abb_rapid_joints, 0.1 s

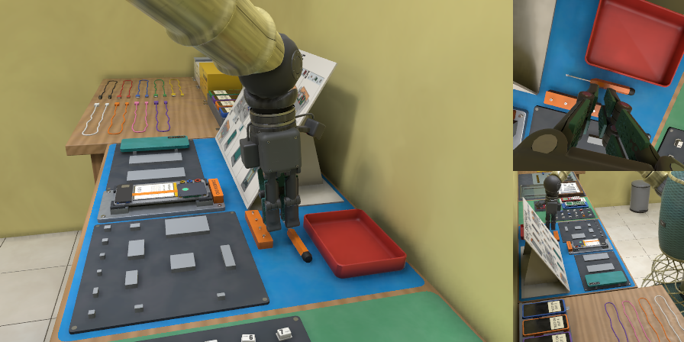R joints 133 24 39 96 -54 -59 50, 807 -129 47, 11 0 -99, -7 -100 0, 13. Torso joints 419. Camera 603 -649 359, 28 88 -39, 96 -29 2
MoveAbsJ [133.1,23.6,39.0,95.5,-54.1,-58.7,49.7], vmax, fine, tool0;
g_MoveTo 12.8;
Set_torso [419.1];

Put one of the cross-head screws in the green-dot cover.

MoveAbsJ [133.0,23.5,38.8,95.7,-54.2,-58.4,49.9], vmax, fine, tool0;
